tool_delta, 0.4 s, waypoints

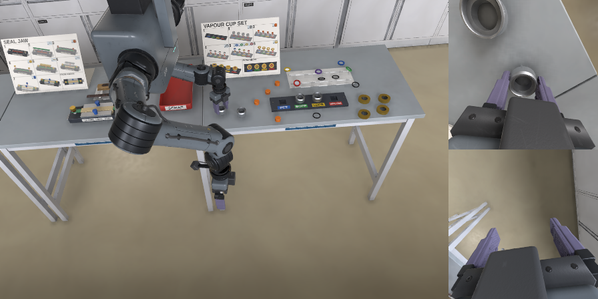R -71 1031 655, 0 100 0, -14 0 -99, 94. L -95 1233 1292, 0 100 0, -75 -1 -66, 48. Base. Camera 1265, -5 77 64, 100 6 0

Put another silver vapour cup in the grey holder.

L501499488500500501492 B500500500
